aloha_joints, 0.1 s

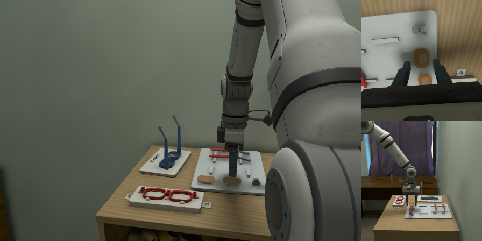R joints 32 38 106 0 36 -80, 507 -279 959, 0 0 -100, -75 66 0, 46. Torso joints 597. Base. Camera -61 241 1310, 82 -51 -27, -53 -85 0
[0.557, 0.667, 1.841, -0.003, 0.632, -1.404, 0.42, 0.597, 0.000, 0.000, 0.000]

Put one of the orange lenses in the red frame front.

[0.557, 0.707, 1.845, -0.004, 0.587, -1.412, 0.42, 0.597, 0.000, 0.000, 0.000]
